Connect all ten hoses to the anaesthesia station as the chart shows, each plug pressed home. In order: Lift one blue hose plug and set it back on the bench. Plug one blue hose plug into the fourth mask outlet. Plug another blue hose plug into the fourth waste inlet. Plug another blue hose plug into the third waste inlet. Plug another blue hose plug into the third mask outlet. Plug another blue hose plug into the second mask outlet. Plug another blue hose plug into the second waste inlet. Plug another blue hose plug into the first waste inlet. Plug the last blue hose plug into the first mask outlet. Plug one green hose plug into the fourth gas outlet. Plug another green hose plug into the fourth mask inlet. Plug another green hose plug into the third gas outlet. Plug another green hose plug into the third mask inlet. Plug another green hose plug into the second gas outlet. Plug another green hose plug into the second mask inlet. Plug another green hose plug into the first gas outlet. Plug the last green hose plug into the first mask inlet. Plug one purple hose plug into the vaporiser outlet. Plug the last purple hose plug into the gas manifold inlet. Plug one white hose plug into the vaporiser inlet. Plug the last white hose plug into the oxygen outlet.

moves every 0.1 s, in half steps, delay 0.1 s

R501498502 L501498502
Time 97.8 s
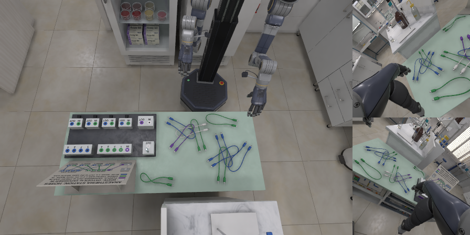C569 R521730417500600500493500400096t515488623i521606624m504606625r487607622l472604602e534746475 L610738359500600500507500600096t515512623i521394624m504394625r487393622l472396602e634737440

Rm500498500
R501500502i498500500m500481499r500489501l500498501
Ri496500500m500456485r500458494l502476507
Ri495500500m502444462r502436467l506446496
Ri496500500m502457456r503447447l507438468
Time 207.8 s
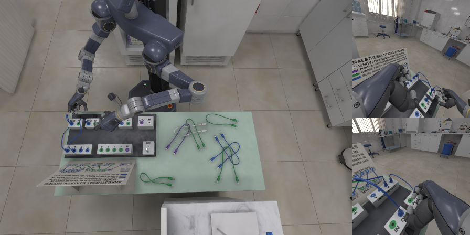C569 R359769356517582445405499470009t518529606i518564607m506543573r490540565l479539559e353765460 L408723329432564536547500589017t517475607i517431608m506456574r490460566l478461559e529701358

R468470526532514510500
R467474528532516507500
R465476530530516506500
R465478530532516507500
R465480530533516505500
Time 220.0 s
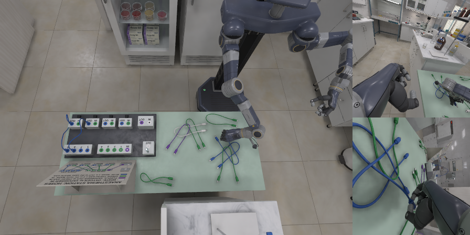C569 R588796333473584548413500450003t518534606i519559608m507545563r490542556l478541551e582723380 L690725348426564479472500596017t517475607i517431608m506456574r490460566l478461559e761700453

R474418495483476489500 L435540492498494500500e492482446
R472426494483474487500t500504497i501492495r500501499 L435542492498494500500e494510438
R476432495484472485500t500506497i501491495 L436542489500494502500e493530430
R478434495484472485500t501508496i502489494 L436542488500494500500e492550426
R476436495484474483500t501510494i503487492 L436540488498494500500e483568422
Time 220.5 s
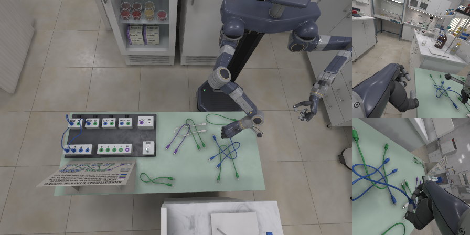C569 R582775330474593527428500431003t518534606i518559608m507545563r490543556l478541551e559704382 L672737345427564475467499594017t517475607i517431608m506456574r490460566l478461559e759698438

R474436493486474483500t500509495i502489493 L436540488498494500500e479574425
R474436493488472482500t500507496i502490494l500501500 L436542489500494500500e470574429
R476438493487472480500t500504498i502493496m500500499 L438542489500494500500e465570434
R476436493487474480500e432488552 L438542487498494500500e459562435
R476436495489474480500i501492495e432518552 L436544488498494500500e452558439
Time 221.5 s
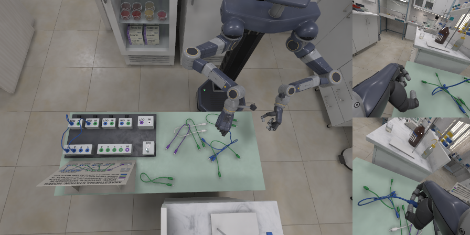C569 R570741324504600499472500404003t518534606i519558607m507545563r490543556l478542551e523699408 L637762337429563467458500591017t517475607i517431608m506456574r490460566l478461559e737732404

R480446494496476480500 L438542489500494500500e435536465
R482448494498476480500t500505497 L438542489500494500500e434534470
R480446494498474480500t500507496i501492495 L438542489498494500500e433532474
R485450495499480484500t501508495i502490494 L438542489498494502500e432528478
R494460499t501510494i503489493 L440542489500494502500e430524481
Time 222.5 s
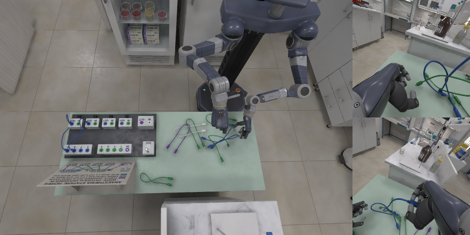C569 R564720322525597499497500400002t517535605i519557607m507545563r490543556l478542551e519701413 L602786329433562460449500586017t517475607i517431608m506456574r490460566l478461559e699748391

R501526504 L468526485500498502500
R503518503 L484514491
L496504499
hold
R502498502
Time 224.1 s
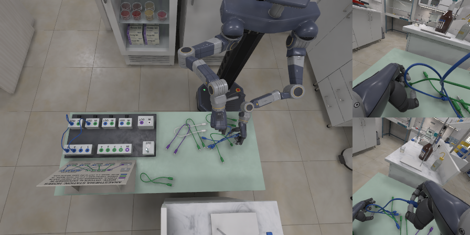C569 R564725322525597499497500400002t517534606i519557608m507545563r490543556l478542551e518704414 L598793320436566460448501585017t517475607i517431608m506456574r490460566l478461559e689748390

L531510446505500485500e487478487
L531510446505500485500e483480489
L531508446505500485500e479480490
L529510446505500487500e472482492
L515516449504500489500e454486496
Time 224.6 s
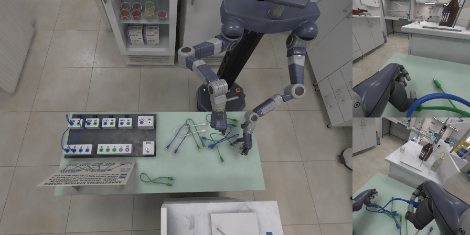C569 R564725322525597499497500400002t517534606i519557608m507545563r490543556l478542551e518704414 L607797305447576464449505586017t517475607i517431608m506456574r490460566l478461559e686742387

L502518452502500489500
L491516469
L491510488
L496504499
L500500502
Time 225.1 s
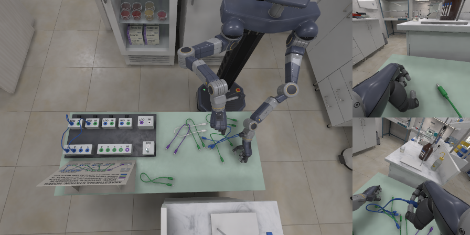C569 R564726322525597499497500400002t517534606i519557608m507545563r490543556l478542551e518704414 L606801295451580465450507586017t517475607i517431608m506456574r490460566l478461559e674740387

hold
hold
hold
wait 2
L503498505
hold
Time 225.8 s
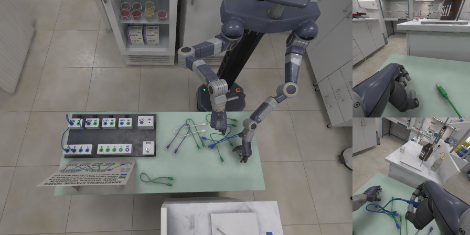C569 R564725322525597499497500400002t517534606i519557608m507545563r490543556l478542551e518704414 L606801295451580465450507586017t517475607i517431608m506456574r490460566l478461559e673740387

hold
hold
L510486508
L520470516
L529456520
L529450522
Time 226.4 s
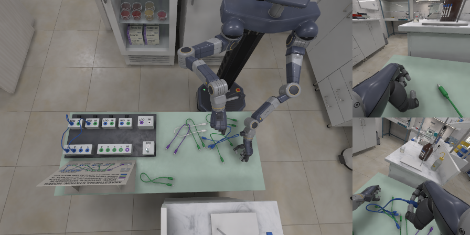C569 R564725322525597500497500400002t517534606i519557608m507545563r490543556l478542551e518704414 L608799297451580465449507586017t517475607i517431608m506456574r490460566l478461559e679739386

L525458519
L518472515e527488494
L510486508
L503494503500500500500
hold
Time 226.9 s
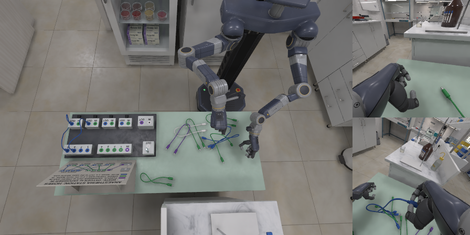C569 R564725322525597499497500400002t517534606i519557608m507545563r490543556l478542551e518704414 L614790301451580465449507586017t517475607i517431608m506456574r490460566l478461559e690737385

hold
L489504517
L476512532
L468516542498500500500
L465516545498502502500
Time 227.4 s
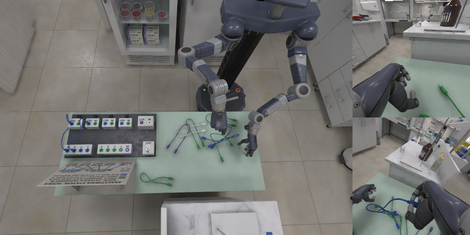C569 R564725322525597499497500400002t517534606i519557608m507545563r490543556l478542551e518704414 L611791304451580465449507586017t517475607i517431608m506456574r490460566l478461559e689738385

L463516547498502502500e480510504
L465516545
L465518545498500500500
L464518543
L459522529498502502500
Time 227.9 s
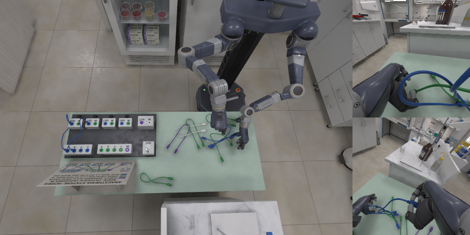C569 R564725322525597499497500400002t517534606i519557608m507545563r490543556l478542551e518704414 L601796316450579464450508586017t517475607i517431608m506456574r490460566l478461559e684742387

L462524513
L472518502
L485510497
L495504497
hold
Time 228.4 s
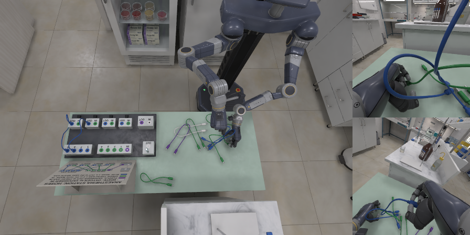C569 R564725322525597500497500400002t517534606i519557608m507545563r490543556l478542551e518704414 L592801319449578464451508587017t517475607i517431608m506456574r490460566l478461559e675744389

hold
hold
hold
hold
L502500500
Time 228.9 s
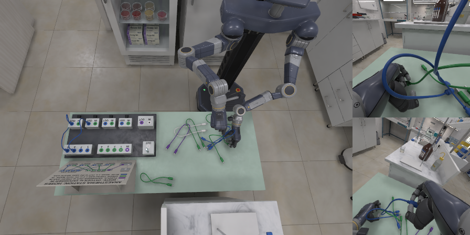C569 R564725322525597499497500400002t517534606i519557608m507545563r490543556l478542551e518704414 L591801319449578464450508587017t517475607i517431608m506456574r490460566l478461559e675744389

hold
hold
hold
hold
L510484508e513490493
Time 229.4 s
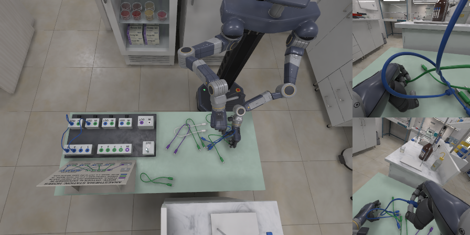C569 R564725322525597499497500400002t517534606i519557608m507545563r490543556l478542551e518704414 L592802319449578464450508587017t517475607i517431608m506456574r490460566l478461559e674744389

L520470516
L529458520
L532452524
L527458519
L518472515
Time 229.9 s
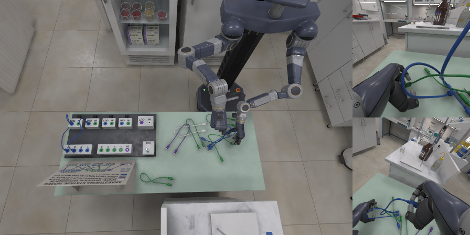C569 R564725322525597499497500400002t517534606i519557608m507545563r490543556l478542551e518704414 L597793323449578463450508586017t517475607i517431608m506456574r490460566l478461559e683742387

L508486508e509490496
hold
L502498502
hold
hold
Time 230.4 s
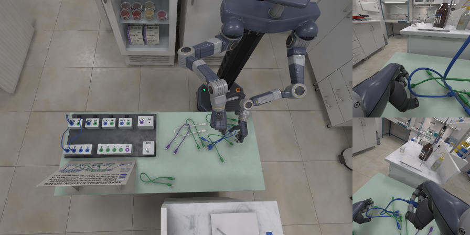C569 R564725322525597499497500400002t517534606i519557608m507545563r490543556l478542551e518704414 L599790324449578464450508587017t517475607i517431608m506456574r490460566l478461559e686741386

hold
L515512493493500506500
L527524484488502511500
L536532480485502514500
L536534478483502516500
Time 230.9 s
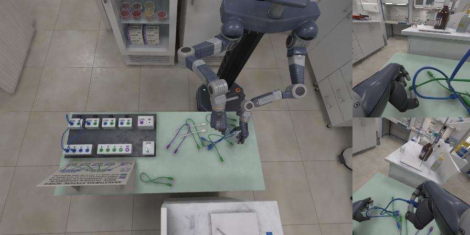C569 R564725322525597499497500400002t517534606i519557608m507545563r490543556l478542551e518704414 L602793322446574461451510586017t517475607i517431608m506456574r490460566l478461559e690743388

L519534475487502513500
L500530473490502508500
L490520482e477520509
L490510490498500502500e481516508
hold
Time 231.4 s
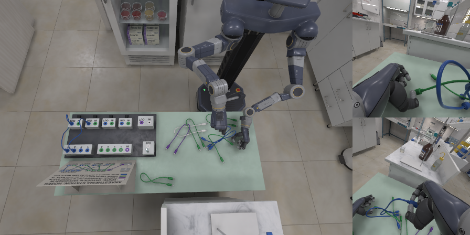C569 R564726322525597499497500400002t517534606i519557608m507545563r490543556l478542551e518704414 L605801315438564454451514586017t517475607i517431608m506456574r490460566l478461559e691751392

hold
hold
hold
hold
L510488510
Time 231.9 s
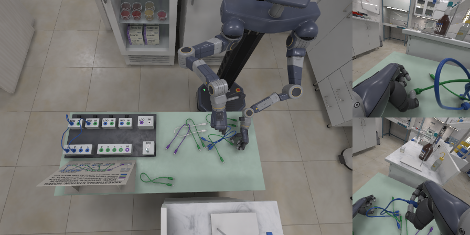C569 R564725322525597499497500400002t517534606i519557608m507545563r490543556l478542551e518704414 L604801314438564454451514586017t517475607i517431608m506456574r490460566l478461559e690752392

L523476520
L534466525
L539460528
L532468526
L520478518
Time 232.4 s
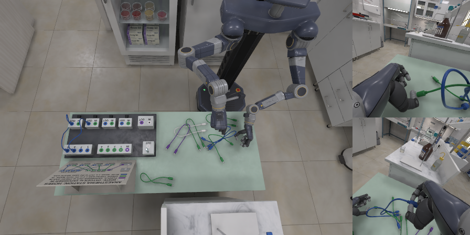C569 R564725322525597499497500400002t517534606i519557608m507545563r490543556l478542551e518704414 L610794319438564454451514586017t517475607i517431608m506456574r490460566l478461559e700752394

L510488508e512494499
L505496503e503492495
hold
hold
L510486508
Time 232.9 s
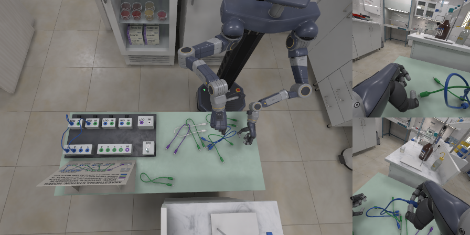C569 R564726322525597500497500400002t517534606i519557608m507545563r490543556l478542551e518704414 L613792321438564454451514586017t517475607i517431608m506456574r490460566l478461559e704751394

L518472515
L527462521
L532454524e538486504
L532452526e538482504
L530454524e536484506
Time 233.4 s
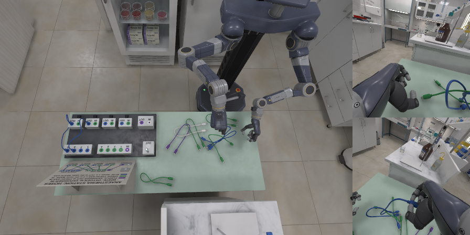C569 R564725322525597499497500400002t517534606i519557608m507545563r490543556l478542551e518704414 L618784325438564454451514586017t517475607i517431608m506456574r490460566l478461559e711749395

L525464519e528488506
L518476515e517490504
L510486508
hold
hold
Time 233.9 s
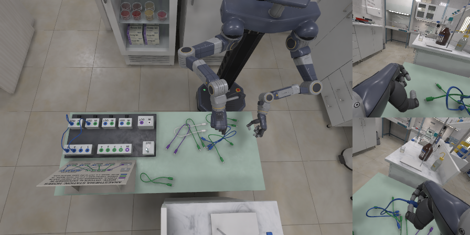C569 R564725322525597499497500400002t517534606i519557608m507545563r490543556l478542551e518704414 L624776329438564454451514586017t517475607i517431608m506456574r490460566l478461559e717746397

hold
Re506514489
Re509536484
Re515550476 Le500502498
Re521556473
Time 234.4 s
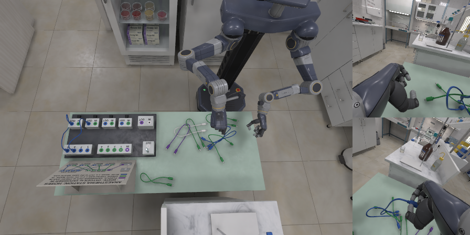C569 R564725322525597499497500400002t517534606i519557608m507545563r490543556l478542551e519708413 L624776329438564454451514586017t517475607i517431608m506456574r490460566l478461559e718746397

Re525554472
R503498503e525546474
R505486503500500500500e518524482
R507472505500500498500e510494488
R510460506499500496500
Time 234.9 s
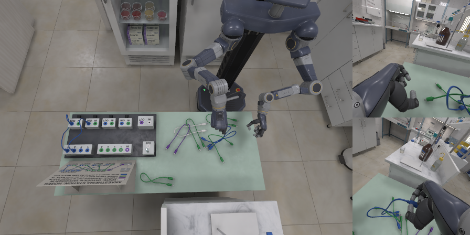C569 R564724322526597499497500400002t518534606i519557608m507545563r490543556l478542551e524720406 L624776329438564454451514586017t517475607i517431608m506456574r490460566l478461559e718746397

R510452506499500496500t502515491i503485490
R511450506501500496500t501511495i502489494m500500499
R513448505501500494500t501508496i501492495
R511448506499500494500t502509495i502490494
R510450508499500494500t502512494i503488493
